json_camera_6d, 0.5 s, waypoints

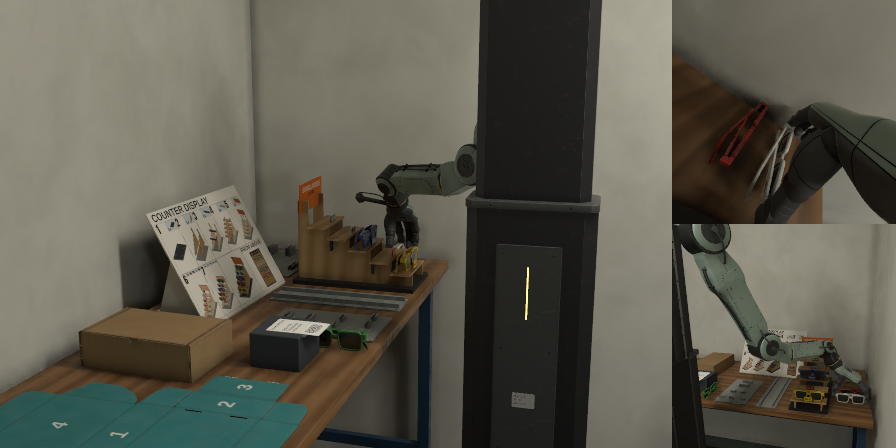R 180 77 2522, 1 98 21, 35 -20 92, 115, tips 20 -20 143, 28 136 144, 5 130 146, -16 126 145. Base. Camera 656, -1 -98 -21
{"arm": {"position": [0.180, 0.077, 2.522], "rotation": [-0.938, -0.065, 0.341, 0.347, -0.203, 0.916], "gripper": 0.115, "thumb": [0.020, -0.020, 0.143], "index": [0.028, 0.136, 0.144], "middle": [0.005, 0.130, 0.146], "ring": [-0.016, 0.126, 0.145]}, "base": [0.000, 0.000, 0.000]}

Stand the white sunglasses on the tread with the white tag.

{"arm": {"position": [0.182, -0.020, 2.489], "rotation": [-0.938, -0.065, 0.341, 0.347, -0.202, 0.916], "gripper": 0.115, "thumb": [0.020, -0.014, 0.144], "index": [0.026, 0.122, 0.150], "middle": [0.005, 0.130, 0.146], "ring": [-0.016, 0.126, 0.145]}, "base": [0.000, 0.000, 0.000]}
